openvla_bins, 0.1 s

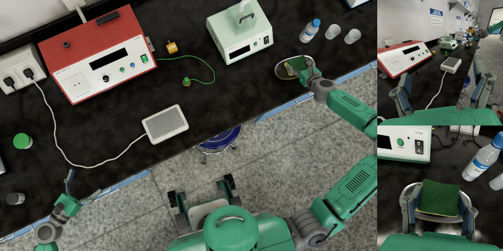R 479 -269 1385, -22 -63 75, 96 -28 5, 72. L -370 196 1147, 54 -81 22, 83 48 -29, 116. Base. Camera 1389, -1 -19 -98

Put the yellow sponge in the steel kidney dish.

128 128 128 128 128 128 157 128 128 128 128 128 128 255 128 128 128
